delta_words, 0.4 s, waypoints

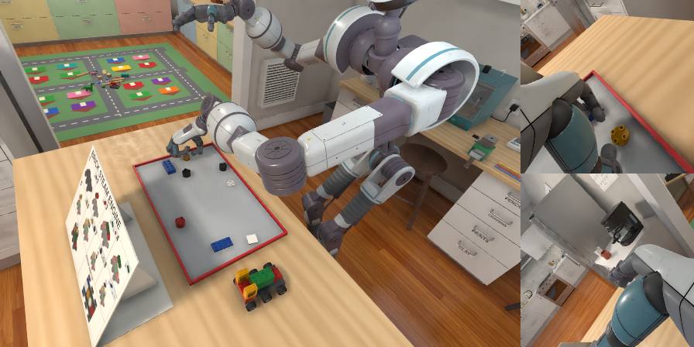R -217 326 1139, -26 25 -93, -95 8 29, 119, tips 21 -14 152, 30 130 154, 6 130 155. L -227 753 889, 0 100 0, 94 0 34, 23, tips 24 -28 134, 25 -89 135, 9 -54 93. Base. Camera 783, 7 67 74, 99 -10 0

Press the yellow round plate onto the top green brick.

R down 1 away 1 tipaway 0t500500500 L left 2 down 11 away 10 tipaway 0 open 1t500500500i500500499m499500500 B500500500
